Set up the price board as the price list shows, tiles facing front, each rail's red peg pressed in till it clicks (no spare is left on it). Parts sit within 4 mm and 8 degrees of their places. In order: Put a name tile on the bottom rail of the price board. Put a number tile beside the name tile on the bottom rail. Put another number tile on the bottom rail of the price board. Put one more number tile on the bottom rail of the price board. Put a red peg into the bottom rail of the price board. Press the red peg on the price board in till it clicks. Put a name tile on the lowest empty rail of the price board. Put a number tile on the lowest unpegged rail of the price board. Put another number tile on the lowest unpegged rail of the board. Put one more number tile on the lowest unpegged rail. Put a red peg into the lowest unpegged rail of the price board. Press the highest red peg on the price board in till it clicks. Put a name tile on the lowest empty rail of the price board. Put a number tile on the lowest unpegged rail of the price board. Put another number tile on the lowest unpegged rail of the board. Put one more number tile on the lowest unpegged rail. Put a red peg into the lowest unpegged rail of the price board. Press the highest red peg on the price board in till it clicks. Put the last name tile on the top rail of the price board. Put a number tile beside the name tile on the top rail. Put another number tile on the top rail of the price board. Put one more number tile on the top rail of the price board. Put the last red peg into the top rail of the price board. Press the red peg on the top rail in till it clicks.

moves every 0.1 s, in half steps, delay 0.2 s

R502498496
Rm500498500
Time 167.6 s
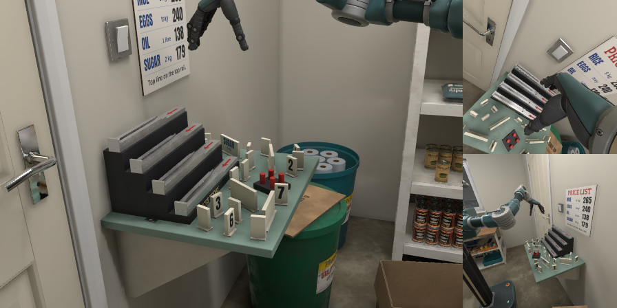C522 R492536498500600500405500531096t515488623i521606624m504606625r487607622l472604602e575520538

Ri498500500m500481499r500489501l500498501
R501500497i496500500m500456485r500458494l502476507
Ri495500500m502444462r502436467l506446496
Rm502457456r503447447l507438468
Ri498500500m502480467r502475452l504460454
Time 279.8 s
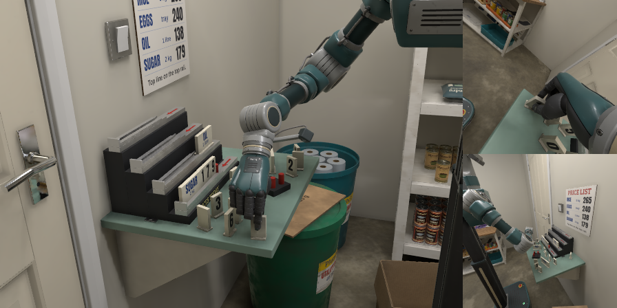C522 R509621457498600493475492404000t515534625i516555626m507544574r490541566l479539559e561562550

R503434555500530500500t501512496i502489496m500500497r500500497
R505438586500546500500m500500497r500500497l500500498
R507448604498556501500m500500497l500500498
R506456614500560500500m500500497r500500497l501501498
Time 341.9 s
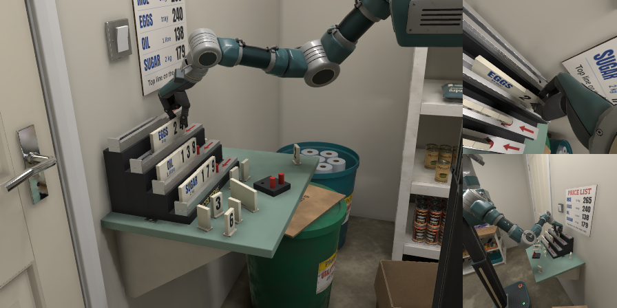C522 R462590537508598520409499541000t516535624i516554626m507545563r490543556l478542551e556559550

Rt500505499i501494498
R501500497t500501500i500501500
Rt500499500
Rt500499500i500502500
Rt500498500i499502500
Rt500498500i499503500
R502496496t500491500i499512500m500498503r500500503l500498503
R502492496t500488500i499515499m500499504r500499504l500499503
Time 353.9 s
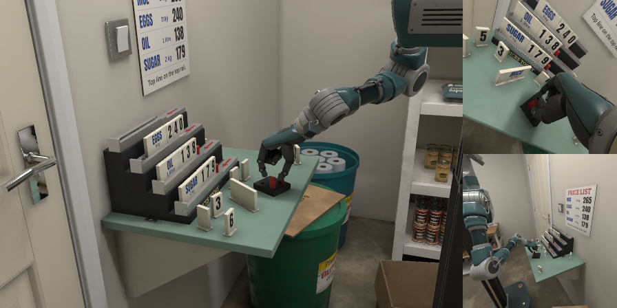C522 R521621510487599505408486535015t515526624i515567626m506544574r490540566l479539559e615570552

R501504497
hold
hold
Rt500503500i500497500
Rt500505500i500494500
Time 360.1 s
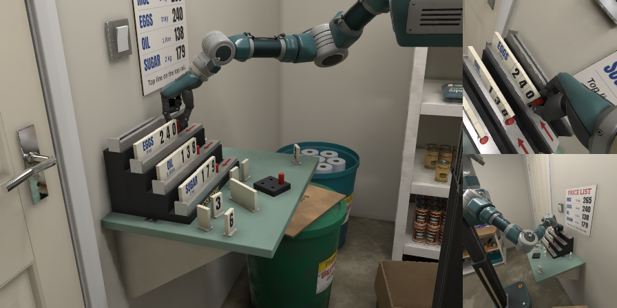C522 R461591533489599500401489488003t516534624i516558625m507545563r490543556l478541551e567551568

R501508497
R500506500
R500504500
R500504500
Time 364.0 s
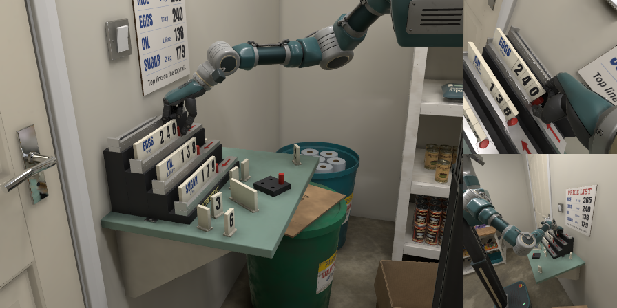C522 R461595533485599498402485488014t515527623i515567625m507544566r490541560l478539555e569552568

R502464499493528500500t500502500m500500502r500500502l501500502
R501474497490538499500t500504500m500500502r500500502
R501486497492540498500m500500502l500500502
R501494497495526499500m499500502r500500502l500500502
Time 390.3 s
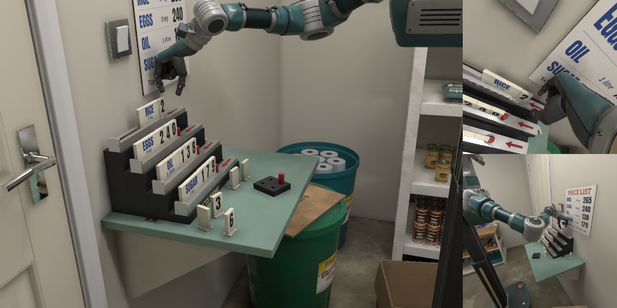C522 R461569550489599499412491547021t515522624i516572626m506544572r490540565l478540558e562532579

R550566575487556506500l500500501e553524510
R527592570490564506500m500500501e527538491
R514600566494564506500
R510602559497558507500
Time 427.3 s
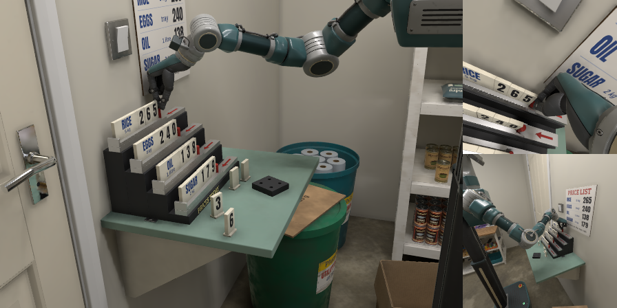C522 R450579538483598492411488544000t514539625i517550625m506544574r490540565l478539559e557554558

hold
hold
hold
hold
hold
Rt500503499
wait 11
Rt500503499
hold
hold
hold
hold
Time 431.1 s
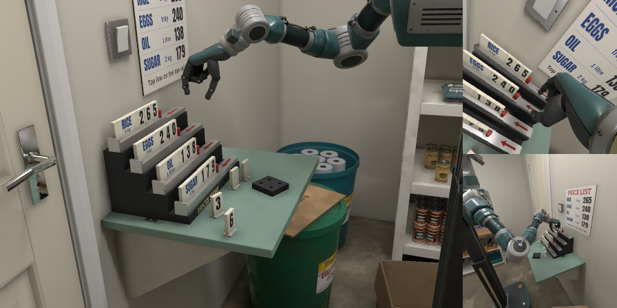C522 R482572540476597501405477520026t514519624i516576626m506544574r490540566l478539559e590550577

R538500498504492502500
R514500496i500499500
hold
hold
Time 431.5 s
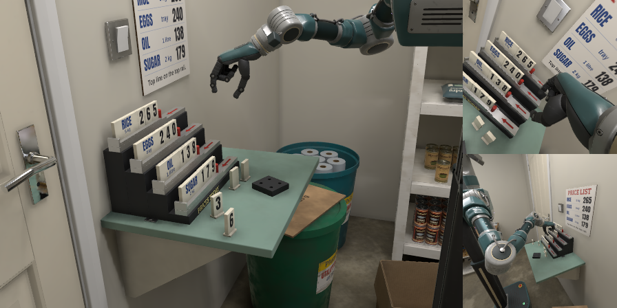C522 R494572541473596503404473510026t515518624i515576626m506544574r490540566l478539559e600545581

Ri500499500
hold
hold
hold
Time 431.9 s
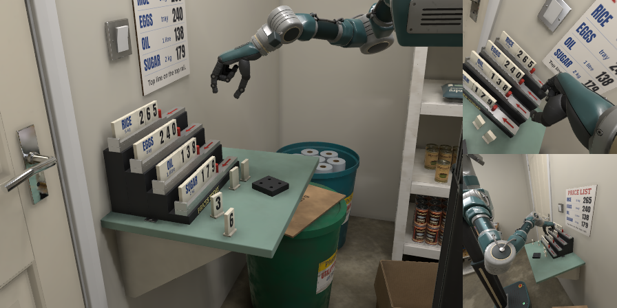C522 R494572541474596503404474510026t515518624i515575626m506544574r490540566l478539559e600545581

hold
hold
hold
hold
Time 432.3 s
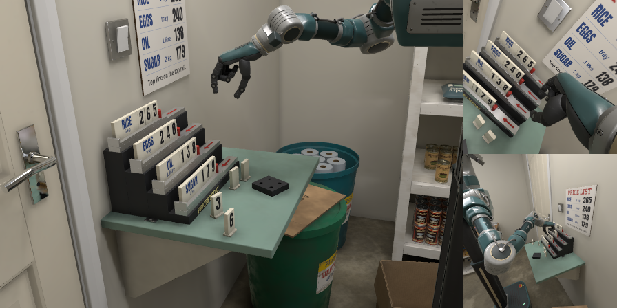C522 R494572541474596503404474510026t515518624i515575626m506544574r490540566l478539559e600545581

hold
hold
hold
hold
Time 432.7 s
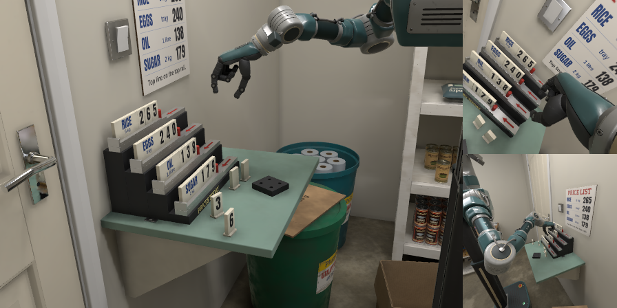C522 R494572541474596503404474510026t515518624i515575626m506544574r490540566l478539559e600545581

done
